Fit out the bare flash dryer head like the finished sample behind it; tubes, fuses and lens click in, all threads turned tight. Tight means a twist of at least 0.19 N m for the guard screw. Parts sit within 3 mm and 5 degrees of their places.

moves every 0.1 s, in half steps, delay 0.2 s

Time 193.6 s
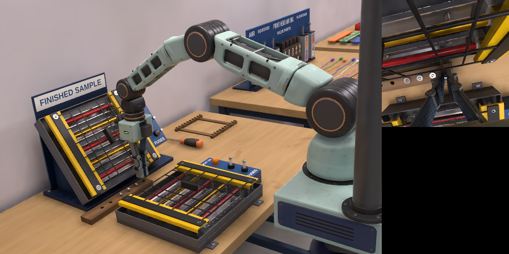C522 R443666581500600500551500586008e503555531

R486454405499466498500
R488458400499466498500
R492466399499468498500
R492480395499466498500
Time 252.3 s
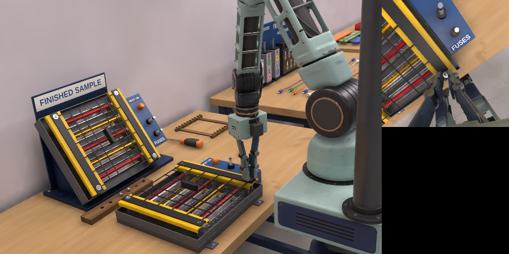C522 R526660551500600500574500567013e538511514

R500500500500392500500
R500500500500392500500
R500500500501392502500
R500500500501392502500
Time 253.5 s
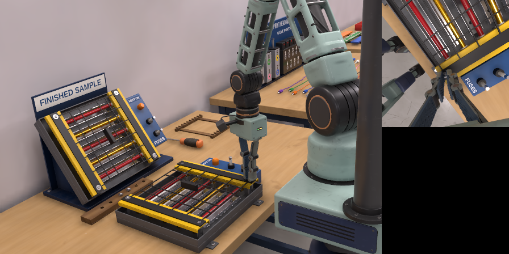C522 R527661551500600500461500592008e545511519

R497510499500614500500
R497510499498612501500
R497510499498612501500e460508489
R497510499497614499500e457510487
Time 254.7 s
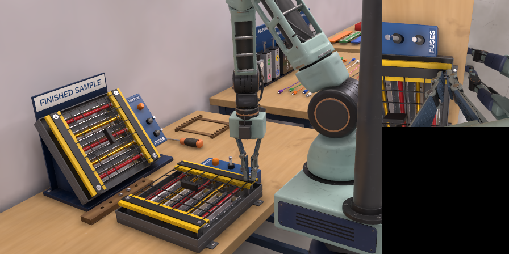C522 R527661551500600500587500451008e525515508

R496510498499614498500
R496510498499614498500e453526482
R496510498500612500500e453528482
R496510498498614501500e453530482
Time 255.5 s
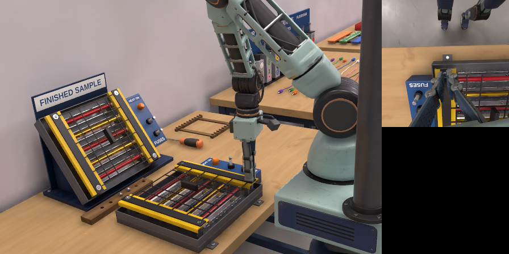C522 R527661552500600500443500418008e509523498

R498510497497614499500e462534484
R498510497500614500500e463536483
R498510497499608498500
R496510498497568499500
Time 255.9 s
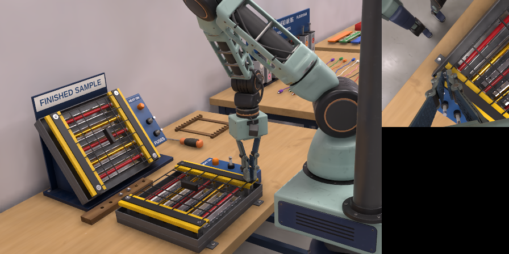C522 R527661552500600500401500487008e502529494

hold
R496510498500506500500
hold
hold
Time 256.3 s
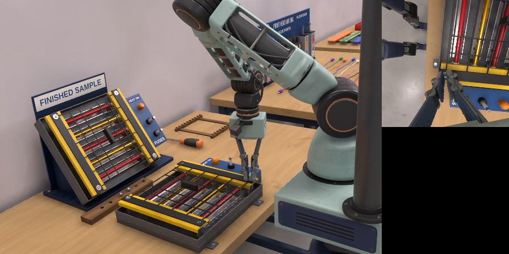C522 R527661552500600500403500526008e500531493

R498502497498494501510
R498496497498480501505
R498494497500448500500
R498496501501418502500
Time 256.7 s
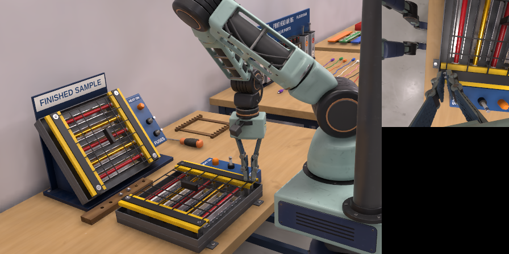C522 R527661551500600500402500521014e500530493

R498498501501404502500
R499500503501398502500
R500500500501398502500e529478517
R500500500500398500500
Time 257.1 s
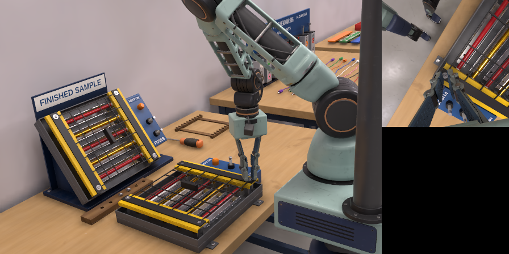C522 R527660551500600500412500452013e507524496

R500500500500398500500
R498500501501398502500
R498500501501400502500
R500500500501400502500
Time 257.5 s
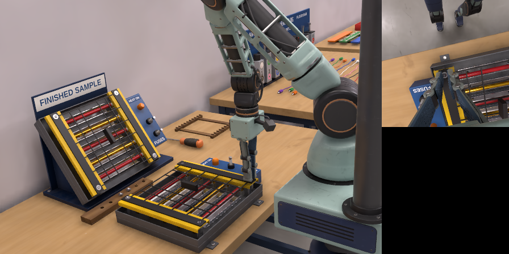C522 R527660551500600500461500408013e514520500

R500500500501398502500
R501500502500398500500
R500500500500400500500
R500500500500398500500
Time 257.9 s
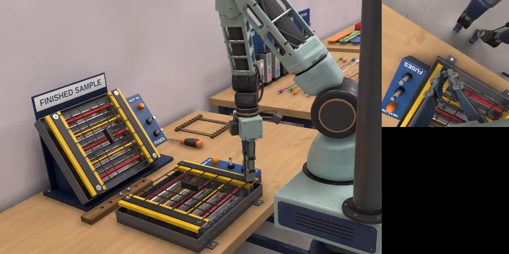C522 R527660551500600500535500407013e521516504

R500500500501400502500
R500500500501398502500
R501500502502398499500
R500500500500398500500
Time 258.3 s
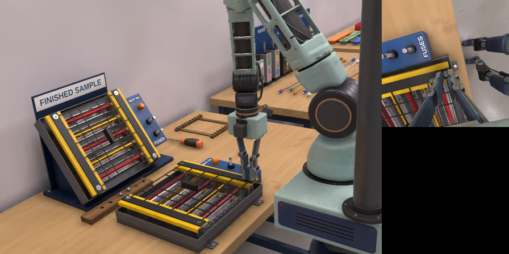C522 R526660551500600500590500457013e529513509

R500500500500400500500
R501502502500404500500
R500508500500432500500
R500512500500474500487
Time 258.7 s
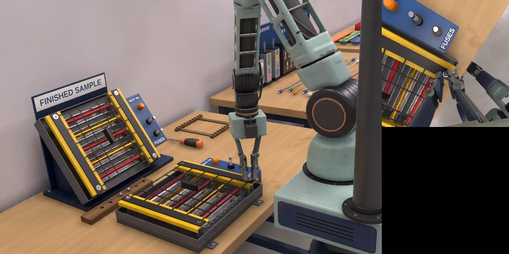C522 R527661551500600500595500532013e535512512

R499510498500532500500
R499510498498580501500
R499510498498604501500e463512490
R499510498497608499500
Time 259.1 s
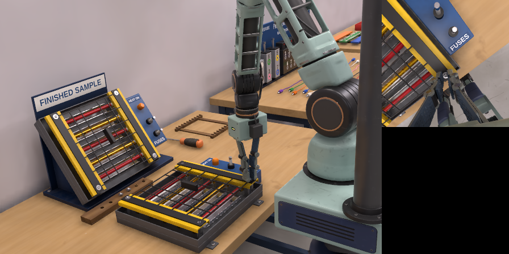C522 R527661551500600500594500534010e534512512

R498510497499610498500
R498510497499610498500
R496510498500610500500
R496510498498610501500
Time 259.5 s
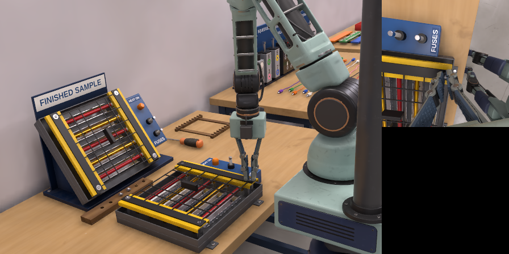C522 R527661552500600500591500458008e526514508

R496510498497608499500
R495510496497610499500
R495510496499608498500
R495510496500610500500
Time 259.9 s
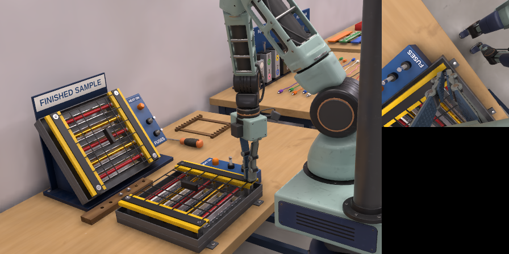C522 R527661552500600500533500406008e519517504

R496510498500610500500e454530479
R496510498497608499500
R496510498497610499500
R496510498499608498500
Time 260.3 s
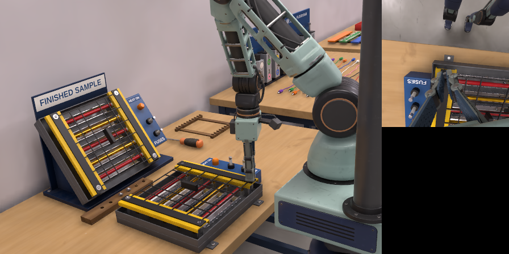C522 R527661551500600500455500411008e511522499

R496510498499608498500
R496510498499608498500
R496510498498610501500
R496510498498602501500
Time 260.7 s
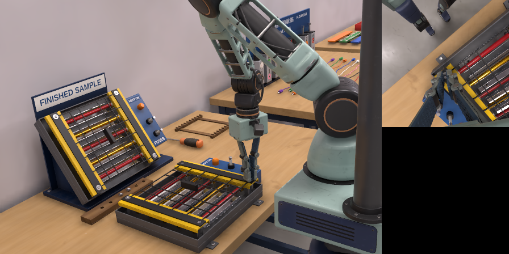C522 R527661551500600500405500469008e504527495

R496510498499566498500e475528490
R496510498499526498500e482520494
hold
hold
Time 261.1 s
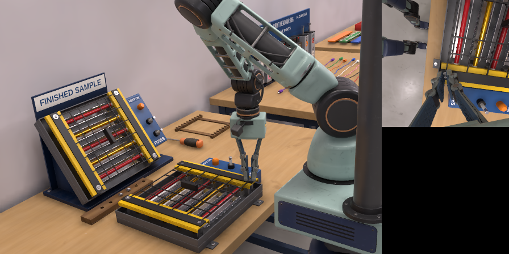C522 R527661552501600500403500525008e500531493

R496506498498504501510
R496500498498502501505
R498492497500502500500
R499484498
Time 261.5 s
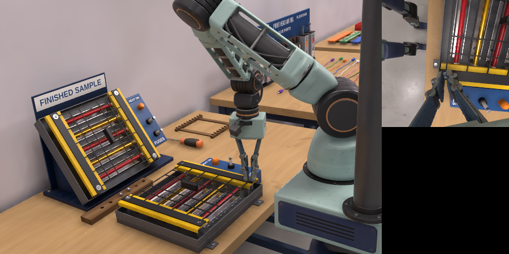C522 R527661552500600500404500527011e500531493

R501476502
R498474501501494502500
R500482500501460502500
R500494500500422500500
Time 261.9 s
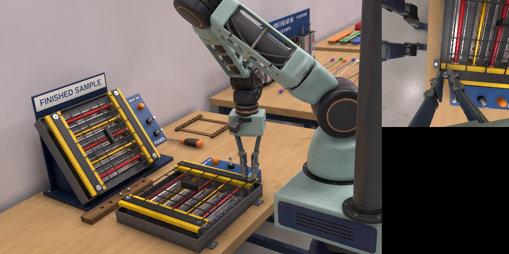C522 R527657551500600500404500526013e502528490

R501500502500406500500
R500500500500402500500
R500500500500400500500
R498498501501402502500
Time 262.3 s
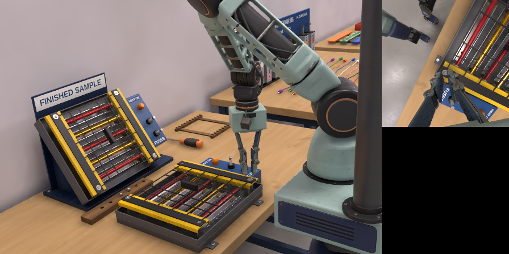C522 R527656551500600500405500470013e509522493

R500498500501404502500
R500500500500400500500
R500500500500402500500
R500498500501402502500
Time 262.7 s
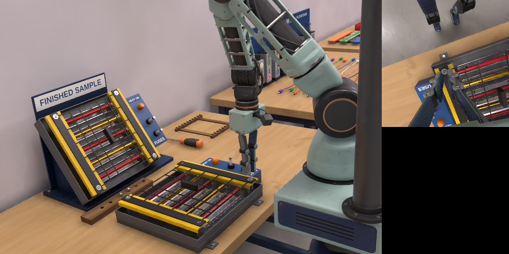C522 R527655551500600500451500413013e517517497

R500498500501402502500
R501500502500400500500
R501500502500402500500e526490515
R500500500501402502500
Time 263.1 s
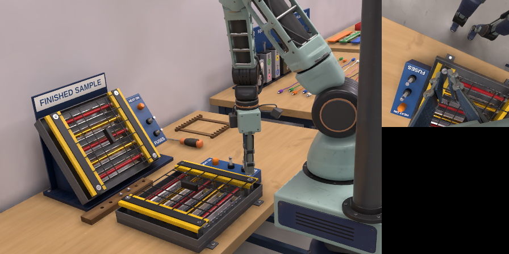C522 R527655551500600500532500405013e524513501

R499498498501402502500
R500498500500408500500
R500500500500444500500
R500500500500480500500
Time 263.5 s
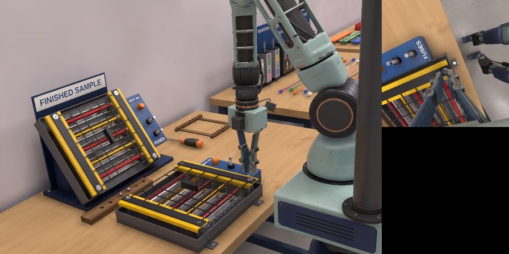C522 R526655551500600500582500443013e530510504

R500500500
R500500500500500500500
hold
R496500500
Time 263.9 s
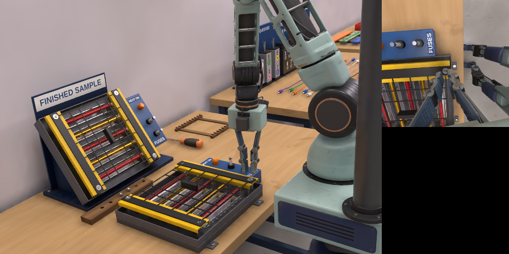C522 R527655551500600500591500458013e531510505

R479494504500492500500
R457488510500482500500
R436486514500472500500
R419488517500466500500
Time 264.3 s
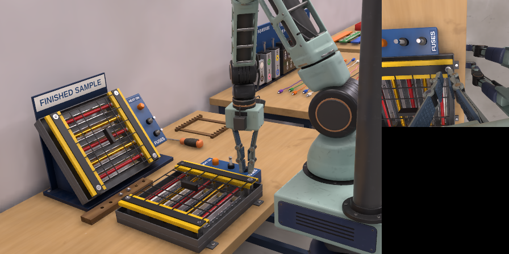C522 R522654552500600500593500464013e530511504

R410490518500462500500
R406492518500462500500
R407496520501464502500
R404498519501464502500
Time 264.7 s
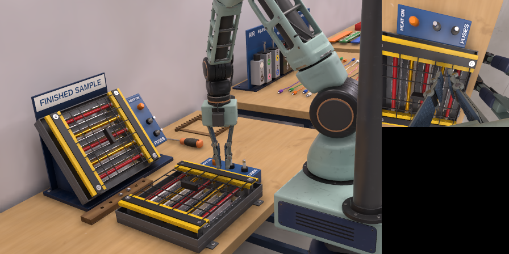C522 R503651556501600500600499491013e523514503

R402500520501464502500
R399504520501464502500
R396508522501462502500
R396512522501462502500
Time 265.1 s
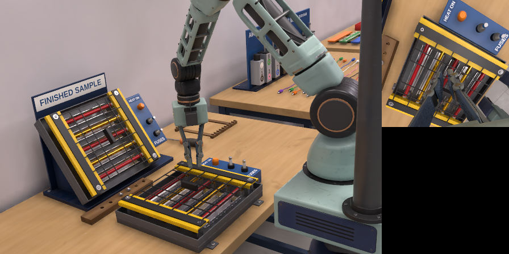C522 R481652560500600500598500518013e514521506

R398516521501464502500
R403518518501464502500e455558518
R409520516499464503500e458560519
R416522516499464503500e465558524
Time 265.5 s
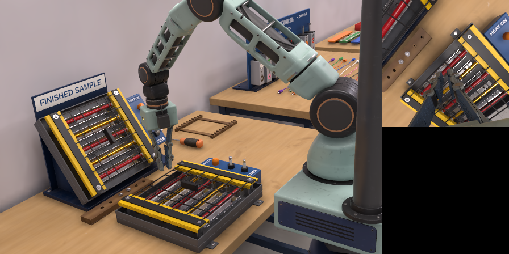C522 R459655565501600500589499545013e504533510

R423524517501462502500
R431524514501462502500
R439522512501464502500
R448520511501466502500
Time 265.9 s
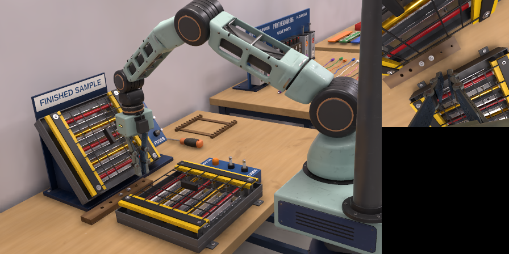C522 R442660568501600500573500568013e497547515

R463518509501472502500
R475514506501482502500
R490508504501492502500
hold
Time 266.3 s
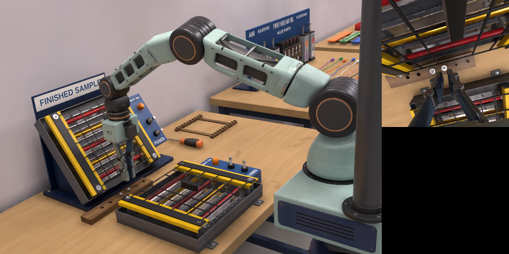C522 R433664570501600500557500582013e494556519

R500500500
hold
R500504500
R498524501
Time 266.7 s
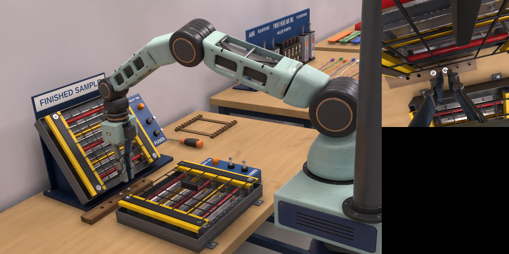C522 R433664570500600500557500582013e494556519

R497544499
R497542499
R498528501
R501512502
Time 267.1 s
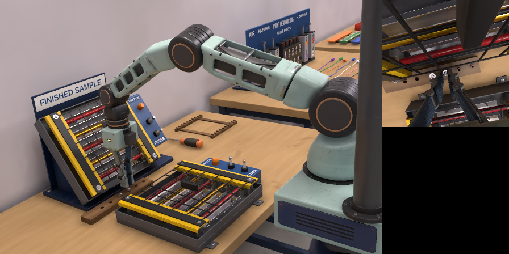C522 R433671570501600500557500582013e493561520

hold
hold
R500504500500500500494
R500504500500500500494
